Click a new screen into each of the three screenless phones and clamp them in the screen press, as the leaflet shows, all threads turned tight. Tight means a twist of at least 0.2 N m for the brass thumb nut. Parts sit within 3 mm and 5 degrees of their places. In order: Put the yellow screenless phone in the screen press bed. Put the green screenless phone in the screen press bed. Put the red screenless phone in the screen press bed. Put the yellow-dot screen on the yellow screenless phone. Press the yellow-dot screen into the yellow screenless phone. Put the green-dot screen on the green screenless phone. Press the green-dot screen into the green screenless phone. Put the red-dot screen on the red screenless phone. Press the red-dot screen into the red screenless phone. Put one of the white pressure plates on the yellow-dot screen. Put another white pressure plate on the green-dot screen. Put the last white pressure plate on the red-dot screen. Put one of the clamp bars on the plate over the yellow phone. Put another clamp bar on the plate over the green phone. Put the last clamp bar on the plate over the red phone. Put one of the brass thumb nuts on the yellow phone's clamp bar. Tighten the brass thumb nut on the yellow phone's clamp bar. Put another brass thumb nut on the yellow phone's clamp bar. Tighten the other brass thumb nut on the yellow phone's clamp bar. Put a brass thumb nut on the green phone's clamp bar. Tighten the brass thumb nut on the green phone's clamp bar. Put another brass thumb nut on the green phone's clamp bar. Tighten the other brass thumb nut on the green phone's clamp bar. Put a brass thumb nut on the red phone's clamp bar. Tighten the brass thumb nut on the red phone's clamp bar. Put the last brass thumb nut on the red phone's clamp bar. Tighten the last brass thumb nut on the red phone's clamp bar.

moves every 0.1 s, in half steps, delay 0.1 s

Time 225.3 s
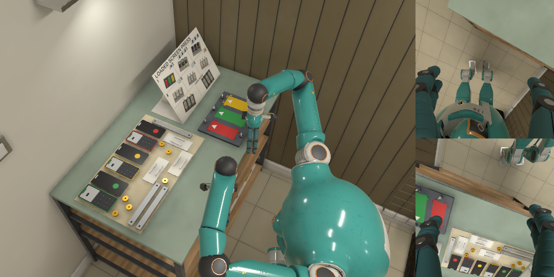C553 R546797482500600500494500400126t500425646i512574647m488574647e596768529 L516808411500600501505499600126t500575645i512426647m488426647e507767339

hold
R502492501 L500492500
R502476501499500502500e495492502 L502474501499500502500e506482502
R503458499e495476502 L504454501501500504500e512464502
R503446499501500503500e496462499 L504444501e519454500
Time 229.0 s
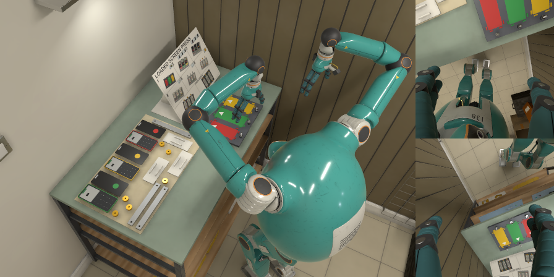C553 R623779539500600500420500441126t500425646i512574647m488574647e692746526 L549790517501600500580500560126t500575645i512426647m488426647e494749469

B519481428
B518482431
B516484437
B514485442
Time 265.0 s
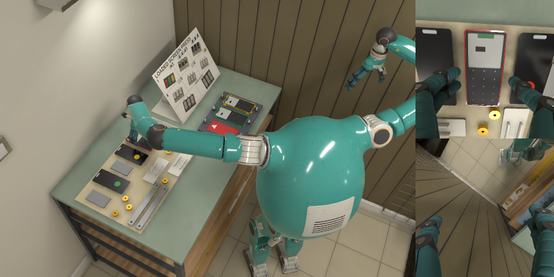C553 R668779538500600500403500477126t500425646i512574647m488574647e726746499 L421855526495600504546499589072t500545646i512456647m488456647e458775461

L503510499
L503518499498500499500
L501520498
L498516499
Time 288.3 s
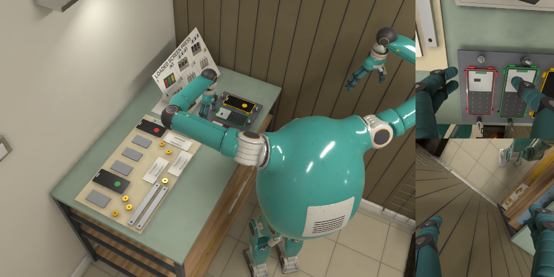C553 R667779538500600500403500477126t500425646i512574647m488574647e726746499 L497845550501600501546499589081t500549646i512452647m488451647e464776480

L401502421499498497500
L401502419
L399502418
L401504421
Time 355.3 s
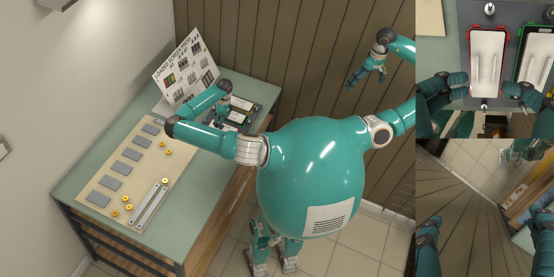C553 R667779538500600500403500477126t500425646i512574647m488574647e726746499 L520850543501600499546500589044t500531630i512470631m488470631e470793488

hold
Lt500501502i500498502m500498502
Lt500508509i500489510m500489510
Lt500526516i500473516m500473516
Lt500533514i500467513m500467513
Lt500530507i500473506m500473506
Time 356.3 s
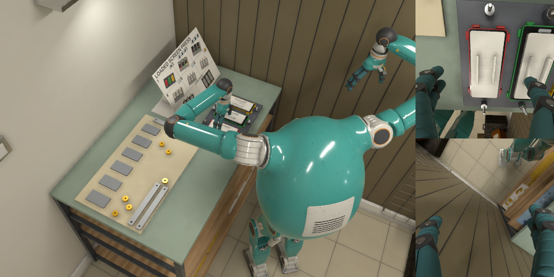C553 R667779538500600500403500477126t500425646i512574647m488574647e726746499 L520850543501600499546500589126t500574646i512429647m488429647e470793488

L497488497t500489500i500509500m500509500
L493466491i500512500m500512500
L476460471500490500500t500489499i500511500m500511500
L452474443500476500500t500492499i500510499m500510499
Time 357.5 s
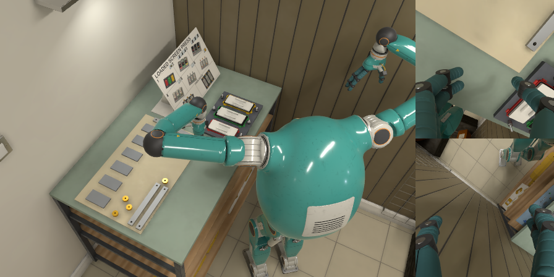C553 R667779538500600500403500477126t500425646i512574647m488574647e726746499 L488843504502600500491500600067t500548646i512464647m488464647e460754438

L424498408498460499500t500491500i500512500m500512500
L426500409500460500500t500489500i500505500m500505500
L423500410500460500500t500488500i500505500m500505500
L422500409499460502500t500488500i500503500m500503500e545448469
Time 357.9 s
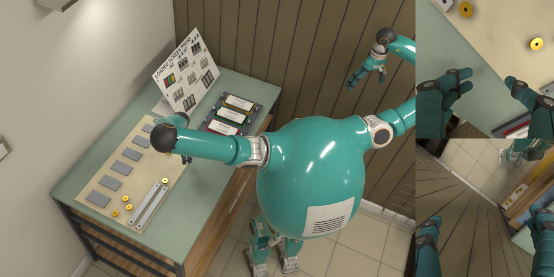C553 R668779538500600500403500477126t500425646i512574647m488574647e726746499 L471843483502600500461501592044t500536646i512475647m488475647e473731429

L423500410499460502500t500498499
L424500408500460500500t500494498i500507498m500507498
L423500410500460500500t500498500i500501500m500501500
L423506410498460499500t500491499i500504499m500504499
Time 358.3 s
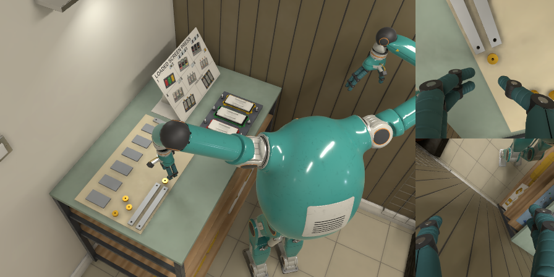C553 R668779538500600500403500477126t500425646i512574647m488574647e726746499 L454842463501600501435500576030t500527645i512480646m488480646e479726423

L427510413497464501500t500499501i500498501m500498501
L432518417499466502500t500498500i500501500m500501500
L438524428499472502500i500497501m500497501
L449530440500478500500m500498500
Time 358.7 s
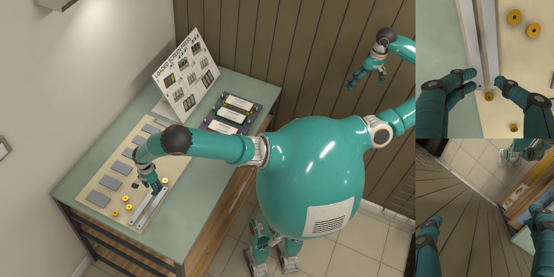C553 R667779538500600500403500477126t500425646i512574647m488574647e726746499 L439845444501600501417500556027t500524645i512480646m488480646e477729420

L461532453500484500500i500498500
L472530465499488502500
L482520479497492501500
L493508491
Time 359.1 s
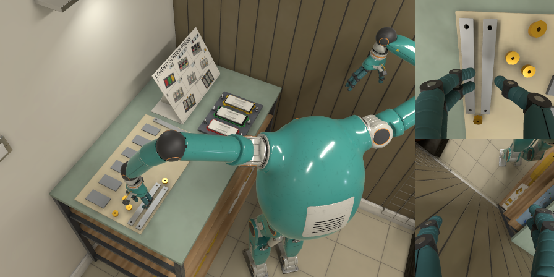C553 R667779538500600500403500477126t500425646i512574647m488574647e726746499 L431852434501600501411500546028t500523645i512478646m488478646e474734420

hold
hold
hold
L507510517502500505500
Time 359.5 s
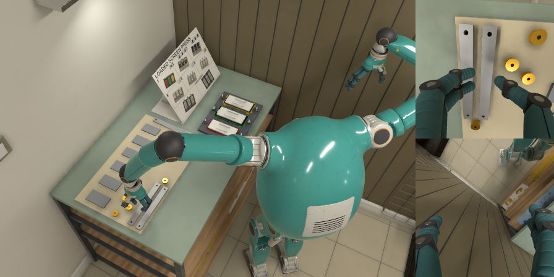C553 R668779538500600500403500477126t500425646i512574647m488574647e726746499 L430852434501600500411500546028t500523645i512478646m488478646e473734420

L512520532504502508500
L515526535503502510500
L512526534503502510500
L507528522
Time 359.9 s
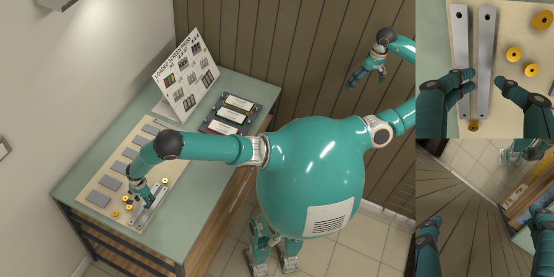C553 R668779538500600500403500477126t500425646i512574647m488574647e726746499 L433857441494600502412494547028t500523645i512478646m488478646e472735423

L504530508
L497520501502500501500
L495506502
L494500504
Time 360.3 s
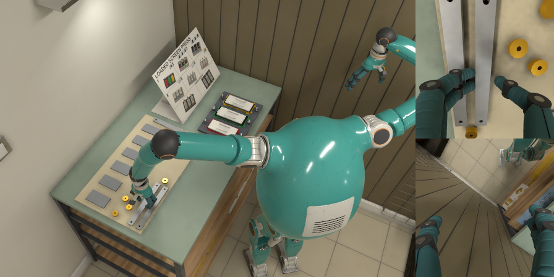C553 R667779538500600500403500477126t500425646i512574647m488574647e726746499 L433861442493600503412493547029t500523645i512478646m488478646e470738425

L492500504
L492500504
L492500504
hold
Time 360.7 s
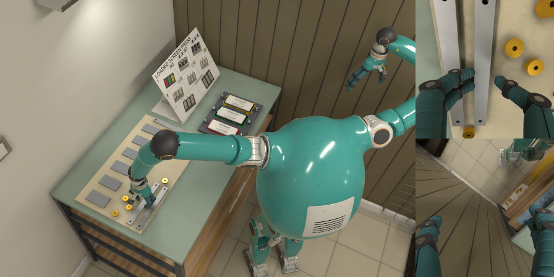C553 R668779538500600500403500477126t500425646i512574647m488574647e726746499 L431861443493600503412493547029t500523645i512477646m488477646e469738425

L497496501i500501500
L500484500
L499470497e513484486
L493468485497500497500e515486480
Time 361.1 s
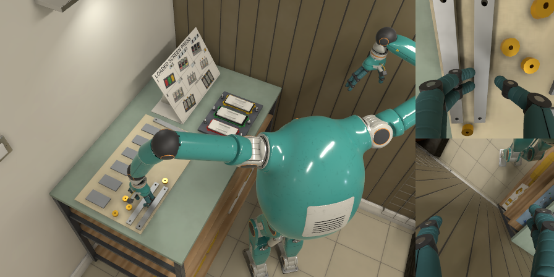C553 R667779538500600500403500477126t500425646i512574647m488574647e726746499 L431858443493600503412492547029t500523645i512478646m488478646e471736423

L489474471496500494500
L487476464496500492500
L487478466498500493500
L491486478
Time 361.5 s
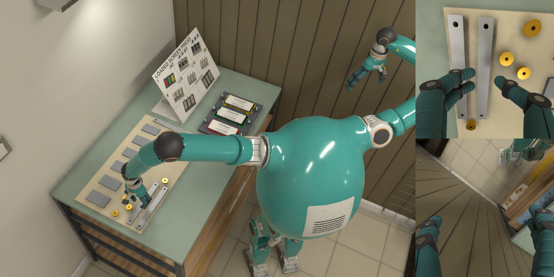C553 R667779538500600500403500477126t500425646i512574647m488574647e726746499 L429852436498600501412498547028t500523645i512478646m488478646e473735420

hold
L500500500
hold
L501502503
L508508513498500499500
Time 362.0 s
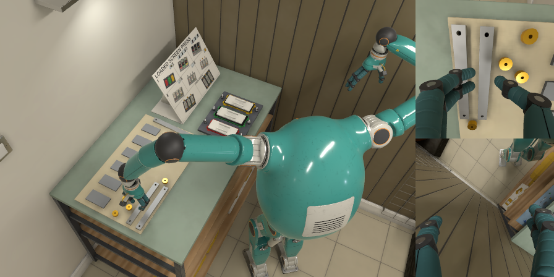C553 R667779538500600500403500477126t500425646i512574647m488574647e726746500 L428852435498600501412498547028t500523645i512478646m488478646e473735420

L514514526
L518518534498502499500
L516520533
L511526518
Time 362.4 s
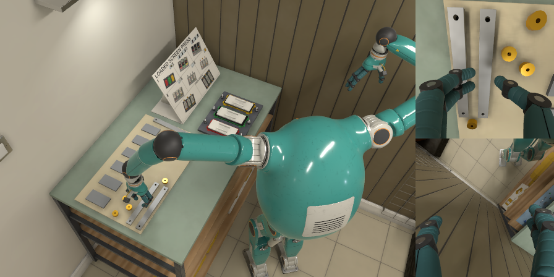C553 R668779538500600500403500477126t500425646i512574647m488574647e726746500 L432855441499600500412499548028t500523645i512478646m488478646e471736423

L504532508
L500528500
L500522500
L501514498
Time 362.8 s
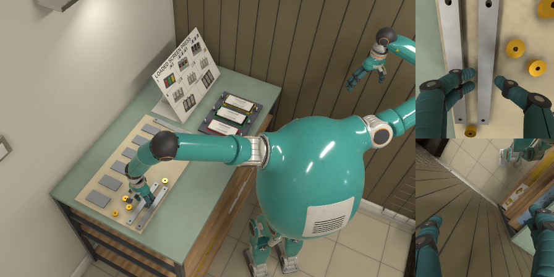C553 R667779538500600500403500477126t500425646i512574647m488574647e726746500 L432861442499600500412499548028t500523645i512478646m488478646e469740425

L500510500
L500506500
L500502500
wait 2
Lt500496500i500505500m500504500
L500504500
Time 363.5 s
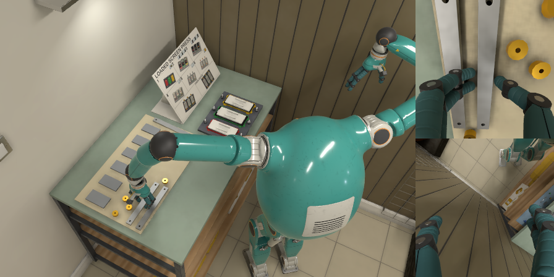C553 R668779538500600500403500477126t500425646i512574647m488574647e726746500 L432862442499600500412499548028t500523645i512478646m488478646e468741425

Lt500496500m500504500
L500506500t500501500i500505500m500504500
Li500506500m500504500
Lm500505500
L497504501i500506500m500499500
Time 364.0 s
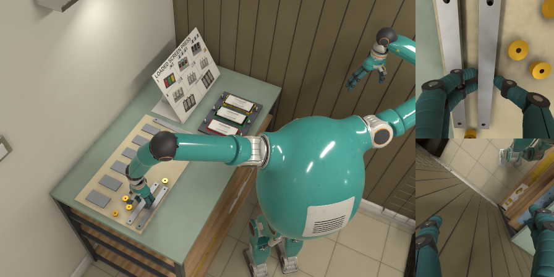C553 R668779538500600500403500477126t500425646i512574647m488574647e726746500 L432862442499600499412499547024t500523645i512481647m488484647e468741425

Li500506500m500499500
Li500507499
hold
Li500508499
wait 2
Li500508499
hold
Li500509499
hold
L495504502i500509498
Li500510498
